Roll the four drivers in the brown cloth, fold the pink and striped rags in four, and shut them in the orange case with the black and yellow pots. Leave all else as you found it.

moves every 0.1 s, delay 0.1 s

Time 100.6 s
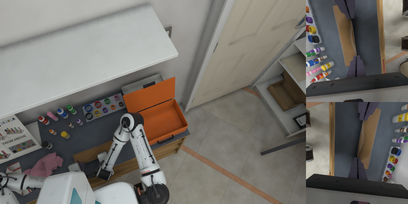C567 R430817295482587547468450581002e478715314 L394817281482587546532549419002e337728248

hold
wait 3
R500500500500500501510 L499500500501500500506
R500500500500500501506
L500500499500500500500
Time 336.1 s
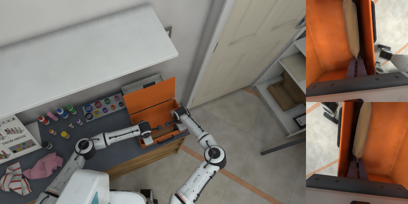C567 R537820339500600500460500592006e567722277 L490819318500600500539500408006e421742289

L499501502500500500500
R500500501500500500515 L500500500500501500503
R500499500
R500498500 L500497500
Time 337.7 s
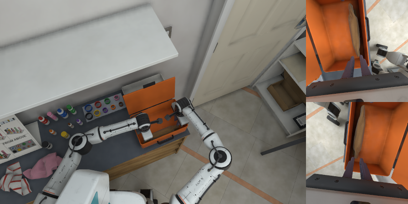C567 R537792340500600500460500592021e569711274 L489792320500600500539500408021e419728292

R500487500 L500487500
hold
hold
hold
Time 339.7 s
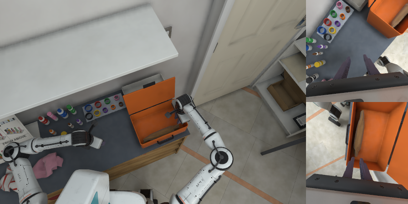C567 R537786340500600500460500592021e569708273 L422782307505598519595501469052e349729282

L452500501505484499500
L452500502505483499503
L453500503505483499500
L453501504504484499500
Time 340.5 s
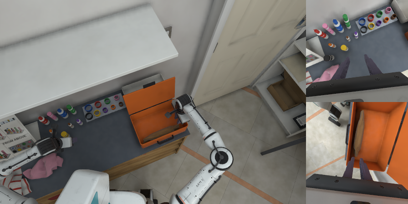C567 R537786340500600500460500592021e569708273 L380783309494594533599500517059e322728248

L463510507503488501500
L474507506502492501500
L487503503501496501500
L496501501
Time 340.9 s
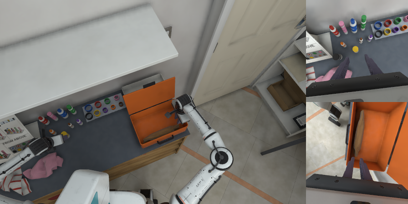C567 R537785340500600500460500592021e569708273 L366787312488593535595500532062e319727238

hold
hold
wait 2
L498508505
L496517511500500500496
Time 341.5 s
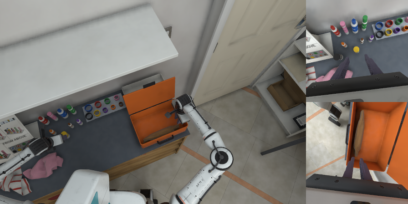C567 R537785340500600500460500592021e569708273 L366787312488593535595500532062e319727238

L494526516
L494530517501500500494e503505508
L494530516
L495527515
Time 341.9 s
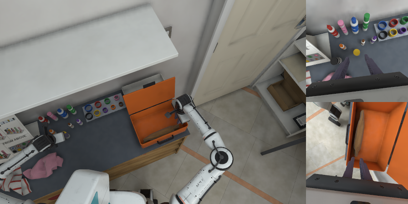C567 R537786340500600500460500592021e569708273 L364797318487593535595501532062e320730240

L496525512
L497522510500500500500
L498520508
L498518507
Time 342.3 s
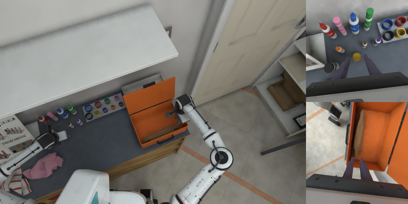C567 R537785340500600500460500592021e569708273 L362808323488593535595500532056e321733244

L499513504
L499508502
hold
hold
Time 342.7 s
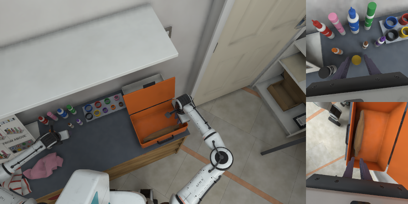C567 R537785340500600500460500592021e569708273 L361814325488593536595500532056e322735245

L500500500
hold
L500500500500500500496
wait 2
L500500500500500500496
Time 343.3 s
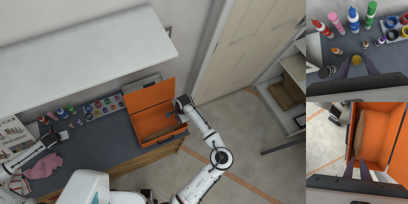C567 R537786340500600500460500592021e569708273 L361814325488593536595500532052e322735245

hold
L500500500500500500496
hold
L500500500500500500496
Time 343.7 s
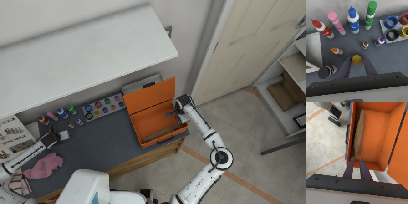C567 R537786340500600500460500592021e569708273 L361814325488593536595500532044e322735245

hold
L500500500500500500496
hold
L500500500500500500496
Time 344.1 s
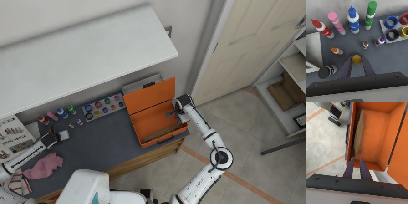C567 R537786340500600500460500592021e569708273 L361814325488593536595500532036e322735245

hold
L500500500500500500496
hold
L500500500500500500496
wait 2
L501494499
L502488498
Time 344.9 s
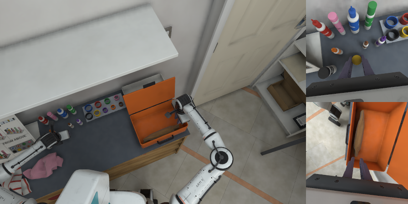C567 R537786340500600500460500592021e569708273 L361814325488593535595500532033e322735245

L505481496
L510476495
L518471494500501500500
L526469493500503500500
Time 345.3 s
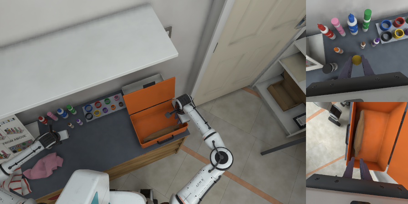C567 R537785340500600500460500592021e569708273 L364805323488593536595500532033e321733245

L534467494500503500500
L539467494499503500500e511493526
L544470496499503500500
L546474498500503500500
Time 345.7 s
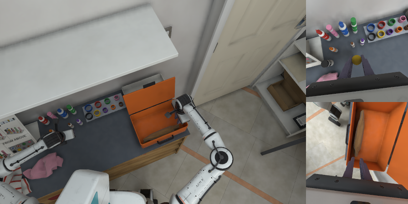C567 R537785340500600500460500592021e569708273 L380791321489593536596500528033e324731252

L545481500500503500500
L543487503500504499500
L543491506500504499500
L545492507500504500500
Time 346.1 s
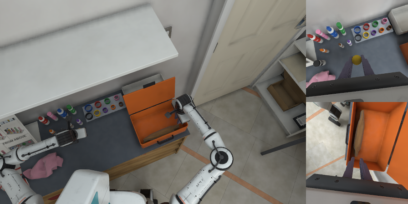C567 R537786340500600500460500592021e569708273 L399783322491593536597500523033e334731268

L547493508500504500500
L548493509500504499500e537495529
L548494510501504499500
L548495510501504500500
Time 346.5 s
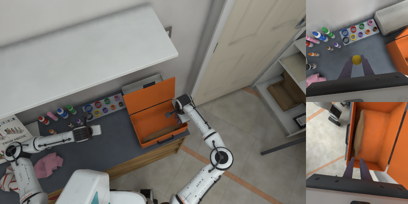C567 R537785340500600500460500592021e569708273 L419780326493593537599500517033e350730282

L549496511500504500500
L548496512500504499500
L547497512501504499500
L546498513501504499500
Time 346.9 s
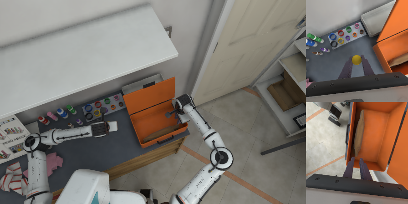C567 R537786340500600500460500592021e569708273 L440779331495593537599500512033e368729292

L546499514501503500500e541495508
L547500514501502500500e545492506
L549502515501502499500
L551503517500502499500
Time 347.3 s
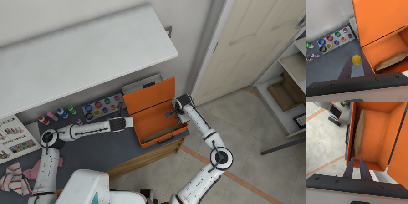C567 R537786340500600500460500592021e569708273 L461779337496593537600501508033e388727296

L548504516
L542505514501501499500
L530507510
L518510507501501499500
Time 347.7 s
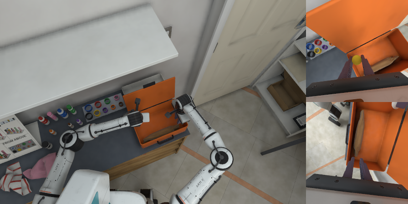C567 R537785340500600500460500592021e569708273 L480780344497593537600500506033e409726295

L508519506
L501529506
L498538506e500516499
L497542506
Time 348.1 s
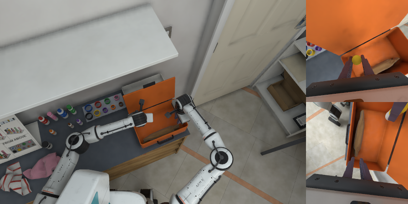C567 R537785340500600500460500592021e569708273 L483790346498593537600500506033e415730293

L498537504
L500530502
L501525500
L500521500
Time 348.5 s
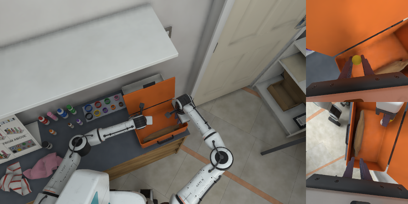C567 R537786340500600500460500592021e569708273 L483806348498593537600500506033e415738292

L499515500
L500508500
L500504500
hold
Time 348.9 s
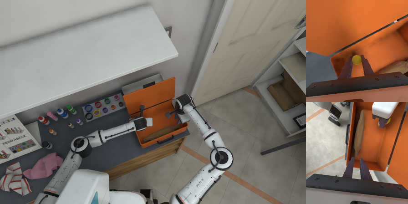C567 R537786340500600500460500592021e569708273 L483811348498593538600500506033e416741291

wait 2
L500501500
L500502500
L500503500
L500503500
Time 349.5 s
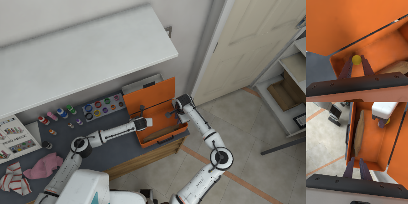C567 R537786340500600500460500592021e569708273 L482812348498593537600500506033e416742291

L500504500
L500504500
hold
hold
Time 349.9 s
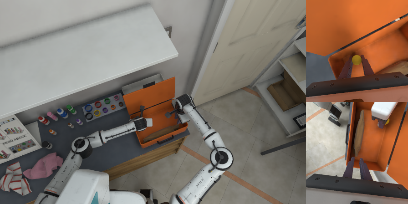C567 R537785340500600500460500592021e569708273 L482814348498593538600500506033e416743290

L500501500500500500510
hold
hold
hold
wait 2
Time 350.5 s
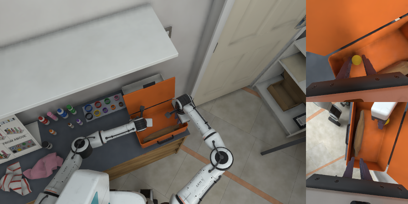C567 R537786340500600500460500592021e569708273 L482814348498593538600500506043e416743290

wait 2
L500497500
L500492500
L500487499
L500483499
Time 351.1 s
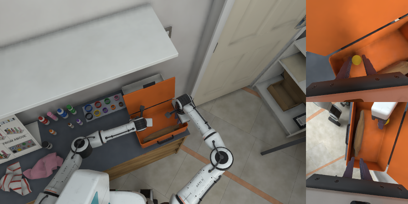C567 R537786340500600500460500592021e569708273 L482812348498593538600500506043e416742291

L501479499e499486504
L501475498
L500468496
L500463494
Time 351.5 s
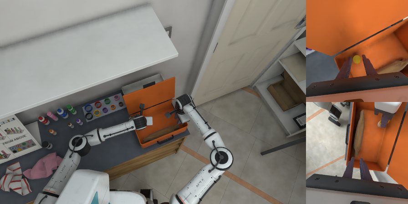C567 R537786340500600500460500592021e569708273 L483803347498593538600500506043e415737292

L500464494
L499468494
L494478493
L489488492499498501503
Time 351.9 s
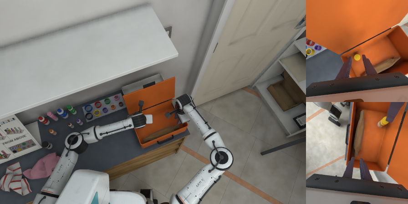C567 R537785340500600500460500592021e569708273 L483788345498593538600499506043e413730294

L478494490500497501500
L467496487500497500505e466499507
L457498484500496500500e456499506
L451498482499496500500
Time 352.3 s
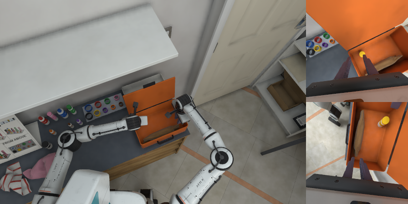C567 R537786340500600500460500592021e569708273 L474784340497592538600500509048e403729296

L449499482499496500500
L449500483499496500503
L452500484499495501500
L454501485499494501500
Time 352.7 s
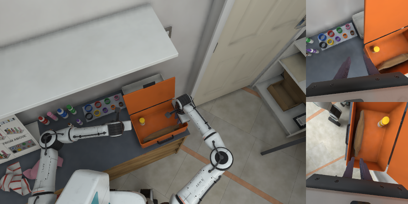C567 R537785340500600500460500592021e569708273 L452783332495592538599499514051e382731295

L456502486499493501500e463501490
L455502487499492501500e463499488
L455502487499492500500
L455502486499493500503
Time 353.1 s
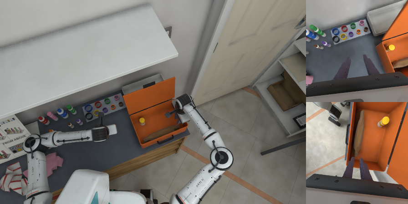C567 R537785340500600500460500592021e569708273 L433783326491593537597500524051e365731290

L454502487500493501500
L454503487500492501504
L454503488500492500500
L455504488499492500505
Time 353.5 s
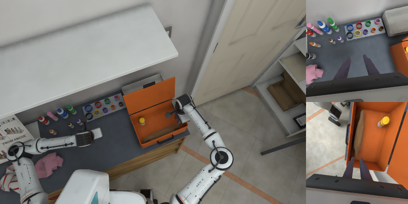C567 R537786340500600500460500592021e569708273 L413784319487593536594499535051e349733281

L455504488499493501500e469497471
L456504489500493501500e469495468
L457504489500493500500e472495466
L457505489499492500500e474495465
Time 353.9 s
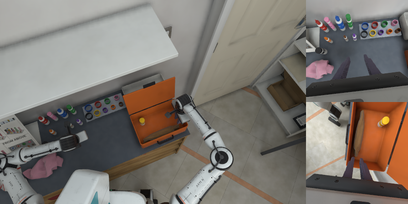C567 R537785340500600500460500592021e569708273 L393786314483593534589500545056e334732267

L458505490499492501503
L460505490500493501500
L461505492500494500500
L461507493500494500500
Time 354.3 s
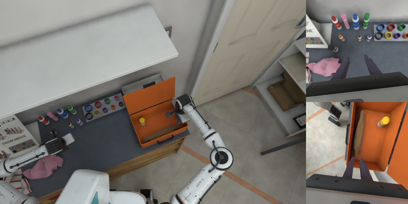C567 R537785340500600500460500592021e569708273 L375788309480593532584500555059e324730251

L462509494500494500500
L463510495500495500500
L463512496500495501500
L463514497500494501500
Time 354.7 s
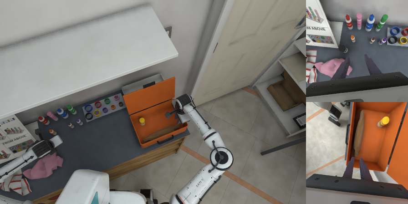C567 R537785340500600500460500592021e569708273 L359792306478593530579499561059e318727236

L465515498500495500500
L467515499500495500500
L473512499500496500500
L482508500500497500500
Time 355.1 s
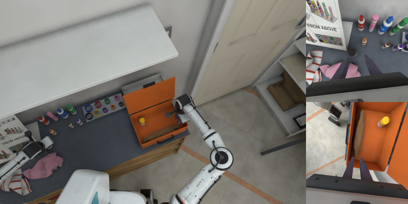C567 R537785340500600500460500592021e569708273 L343798305475593528574500567059e317725226

L491504500
hold
hold
hold
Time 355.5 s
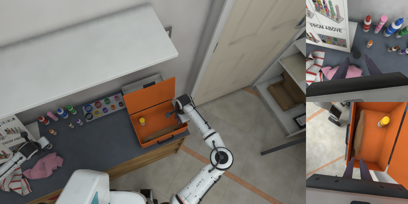C567 R537786340500600500460500592021e569708273 L338801305474593527572500569059e316724224

L499505501
L498511503
L496516505
L495519506500500500497
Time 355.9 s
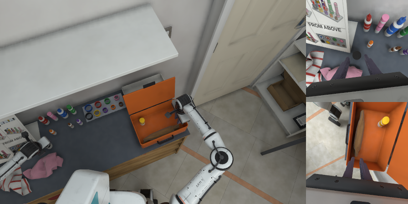C567 R537785340500600500460500592021e569708273 L338804306474593527572500569059e316725225

L494521506
L494520505
L496516504
L497511503
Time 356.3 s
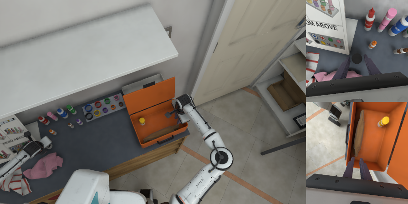C567 R537785340500600500460500592021e569708273 L335812308474593527572500569056e317727227

L498506502
hold
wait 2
L500499500500500500496
hold
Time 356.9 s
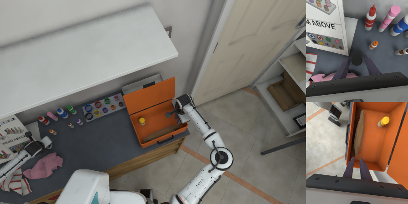C567 R537786340500600500460500592021e569708273 L334815309474593527572500569056e317728228

hold
L500500500500500500496
hold
L500500500500500500496
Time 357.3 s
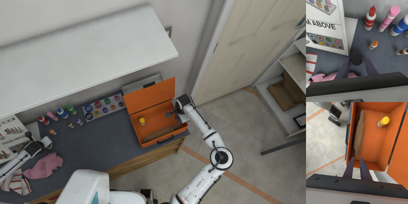C567 R537786340500600500460500592021e569708273 L334814309474593527572500569047e317728228

hold
L500500500500500500496
hold
L500500500500500500496
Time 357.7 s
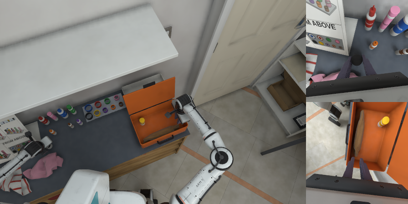C567 R537786340500600500460500592021e569708273 L334814309474593527572500569040e317728228

hold
L500500500500500500496
hold
L500500500500500500496
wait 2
L501495500
L501488499
L502480498
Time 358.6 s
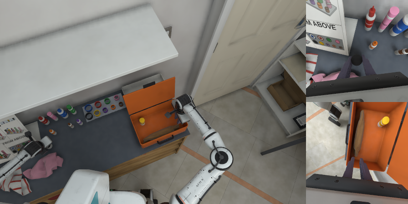C567 R537786340500600500460500592021e569708273 L335813309474593527572500569038e317728228

L505475496500501500500
L514472495500503500500
L524470495500504500500
L534469495500505500500
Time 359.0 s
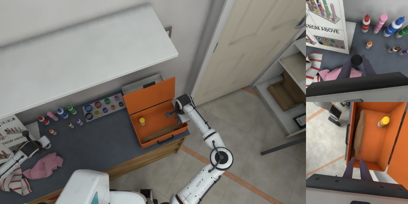C567 R537785340500600500460500592021e569708273 L339802307475593528574500567038e317726226

L542470496500505500500
L545474498500505500500e504503527
L545480500499506500500e507503533
L544485502499508500500
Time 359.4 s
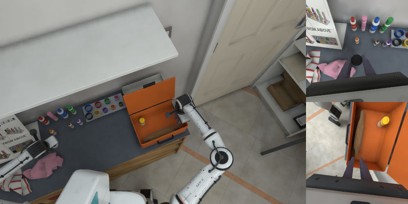C567 R537785340500600500460500592021e569708273 L357790306477593530579500561038e318726232

L543490505500509500500
L544491507500509500500
L546492507500510500500
L548492508500510499500e521502540
